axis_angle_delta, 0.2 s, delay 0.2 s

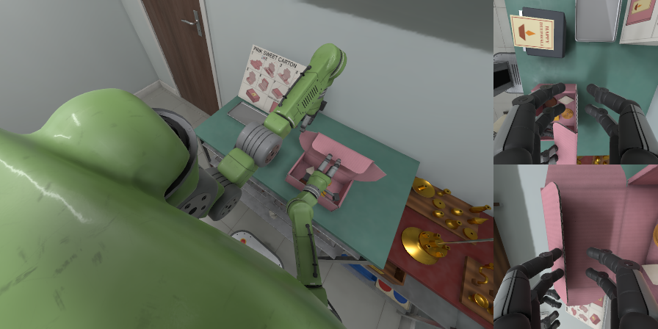R 557 -6 973, 100 0 -3, -3 0 -100, 36, tips 18 -28 146, 18 24 146, -18 24 147, -18 -28 146. L 611 172 1034, 3 0 -100, 100 0 3, 31, tips 18 24 146, 18 -24 146, -18 -24 146, -18 24 146. Base. Camera 84 42 1550, 38 31 -87, 64 -77 0

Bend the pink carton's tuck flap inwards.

right position: 0.1 0.0 -0.1; rotation: -0.36 0.88 -0.30 0.2; gripper: 2.0; thumb: 0.0 0.7 -0.1; index: 0.0 -0.9 -0.3; middle: 0.0 -0.9 -0.3; ring: 0.0 1.2 -0.2
left position: 0.0 0.0 0.0; gripper: 3.1; index: 0.0 0.0 0.0; middle: 0.0 0.0 0.0; ring: 0.0 0.0 0.0
base: 0.0 0.0 0.0
